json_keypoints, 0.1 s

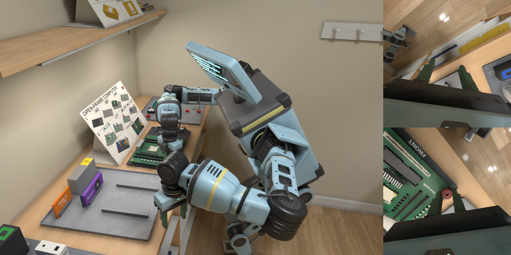R 448 22 49, 0 0 -100, -65 76 0, 24. L 459 411 113, 1 0 -100, 89 46 1, 58. Base. Camera 492 1002 786, -12 -86 -50, -99 13 2
{"right": {"points": [448.2, 22.2, 169.0, 462.2, 5.1, 49.0, 433.7, 38.7, 49.0]}, "left": {"points": [458.0, 410.6, 232.5, 493.0, 428.8, 112.8, 424.2, 393.0, 112.3]}, "base": [0.0, 0.0, 0.000]}

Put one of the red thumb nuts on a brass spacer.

{"right": {"points": [449.8, 23.7, 169.0, 451.4, 13.7, 49.0, 447.5, 33.4, 49.0]}, "left": {"points": [458.3, 410.9, 232.5, 493.2, 429.1, 112.7, 424.5, 393.3, 112.3]}, "base": [0.0, -0.1, 0.000]}
